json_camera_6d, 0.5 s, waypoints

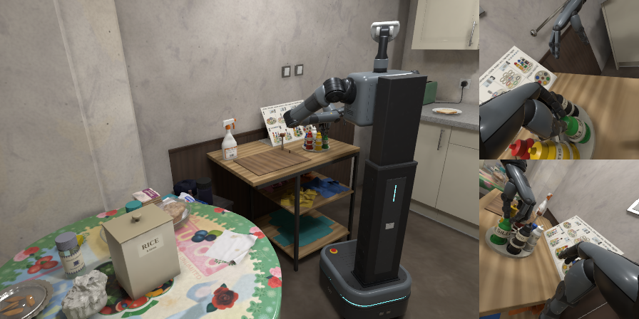R 721 -279 2285, -24 90 37, -97 -24 -3, 96, tips 17 -13 122, 29 106 123, 6 107 125, -18 107 121. L 588 -181 2111, 5 92 39, 3 39 -92, 5, tips 16 -35 124, 24 -57 125, 6 -56 122, -13 -40 67. Base. Camera 762, -5 -93 -37
{"right": {"position": [0.721, -0.279, 2.285], "rotation": [-0.060, 0.371, -0.927, -0.970, -0.243, -0.034], "gripper": 0.096, "thumb": [0.017, -0.013, 0.122], "index": [0.029, 0.106, 0.123], "middle": [0.006, 0.107, 0.125], "ring": [-0.018, 0.107, 0.121]}, "left": {"position": [0.588, -0.181, 2.111], "rotation": [0.998, -0.057, 0.008, 0.030, 0.394, -0.919], "gripper": 0.005, "thumb": [0.016, -0.035, 0.124], "index": [0.024, -0.057, 0.125], "middle": [0.006, -0.056, 0.122], "ring": [-0.013, -0.040, 0.067]}, "base": [0.000, 0.000, 0.000]}

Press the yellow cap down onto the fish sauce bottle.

{"right": {"position": [0.721, -0.278, 2.288], "rotation": [-0.060, 0.368, -0.928, -0.970, -0.242, -0.033], "gripper": 0.095, "thumb": [0.017, -0.013, 0.122], "index": [0.029, 0.106, 0.123], "middle": [0.006, 0.107, 0.125], "ring": [-0.018, 0.107, 0.121]}, "left": {"position": [0.565, -0.220, 2.081], "rotation": [0.998, -0.059, 0.010, 0.031, 0.376, -0.926], "gripper": 0.003, "thumb": [0.017, -0.036, 0.124], "index": [0.024, -0.057, 0.125], "middle": [0.006, -0.057, 0.125], "ring": [-0.013, -0.040, 0.067]}, "base": [0.000, 0.000, 0.000]}
